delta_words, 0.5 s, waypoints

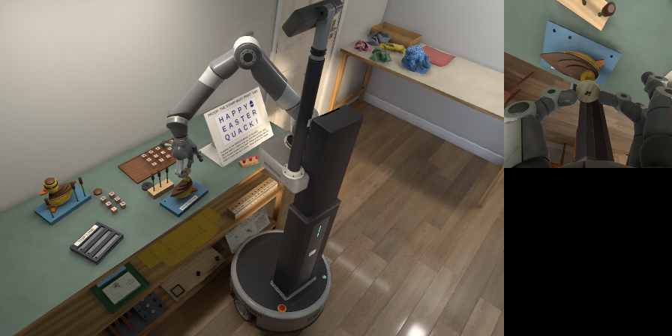R -197 1210 1301, 11 99 -1, 28 -2 96, 31, tips 0 -28 158, 30 95 176, 0 26 160, -30 96 176. Base. Camera 2202, 6 67 74, 100 -8 0

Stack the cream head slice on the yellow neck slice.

R down 28 close 15t500507497i500501500m500489496r500500500 B500500500
